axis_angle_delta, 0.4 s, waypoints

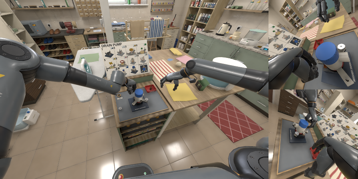R 571 -308 166, 1 1 -100, 55 84 1, 70, tips 16 3 124, 27 90 125, 6 90 125, -13 40 67. L 605 -42 114, 0 0 -100, -74 67 0, 16, tips 17 -30 123, 25 -63 125, 6 -61 124, -13 -42 57. Base. Head -6 46. Camera 131 -9 620, 70 -8 -71, -11 -99 0

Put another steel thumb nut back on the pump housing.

right position: 0.0 0.0 0.0; gripper: 7.0; thumb: 0.0 0.0 0.0; index: 0.0 0.0 0.0; middle: 0.0 0.0 0.0; ring: 0.0 0.0 0.0
left position: 0.8 -2.8 2.8; rotation: 0.01 0.01 -1.00 9.0; gripper: 0.2; thumb: 0.1 -1.1 -0.3; index: -0.1 0.7 -0.2; middle: 0.0 0.5 -0.2; ring: 0.0 0.1 0.1
base: 0.0 0.0 0.0
head: -0.1 -0.1
